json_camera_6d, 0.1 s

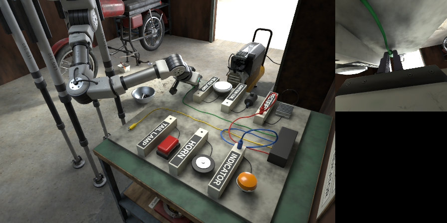R 127 -127 999, 44 21 87, -82 -31 49, 12. Base. Camera 558, -6 -79 -61
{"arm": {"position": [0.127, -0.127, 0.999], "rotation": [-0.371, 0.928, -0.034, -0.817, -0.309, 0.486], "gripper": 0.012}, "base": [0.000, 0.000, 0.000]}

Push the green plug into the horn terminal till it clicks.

{"arm": {"position": [0.125, -0.147, 0.965], "rotation": [-0.344, 0.922, -0.177, -0.877, -0.249, 0.411], "gripper": 0.000}, "base": [0.000, 0.000, 0.000]}
